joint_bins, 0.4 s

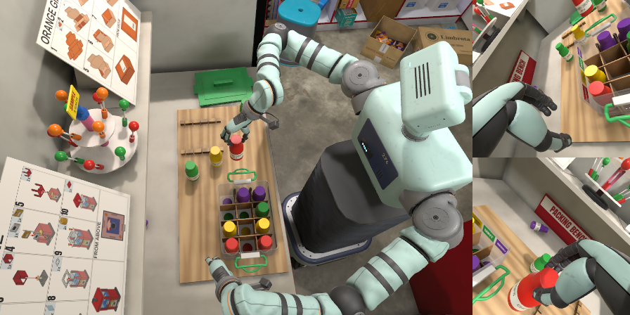R joints 74 70 -47 125 96 -100 105, 486 -173 255, 0 14 -99, 100 -2 0, 29, tips 13 18 104, 17 59 105, 3 61 105. L joints 68 38 -17 65 110 -110 -5, 624 197 214, 0 0 -100, -41 91 0, 40, tips 12 -13 105, 18 -65 106, 4 -66 105. Torso joints 237. Base. Camera 617 286 1109, -12 -42 -90, -97 25 1

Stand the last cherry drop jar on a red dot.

182 63 79 101 138 73 231 45 127 128 128 128 128 128 128 128 128 128 128 128 128 128 128 128 127 128 128 128 128 128 128 128 128 128 128 128 128 128
